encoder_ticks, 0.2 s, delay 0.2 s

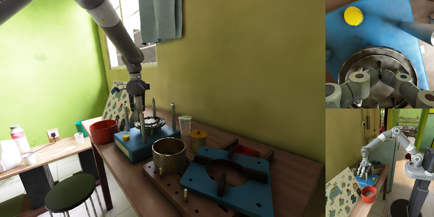R joints 6 42 29 90 -41 64 -46, 648 147 168, 0 0 -100, 51 86 0, 0, tips 0 -13 175, 30 106 172, 0 10 177, -30 94 176. Torso joints 924. Base. Camera 233 -449 400, 67 69 -28, 70 -71 -7
2120,2522,2379,3070,1586,2773,1522,0,0,-13,175,30,106,172,0,10,177,-30,94,176,924,0,0,2048

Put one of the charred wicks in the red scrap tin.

2123,2495,2385,3055,1590,2822,1493,0,0,14,160,30,109,170,0,-30,151,-30,95,176,925,0,0,2048
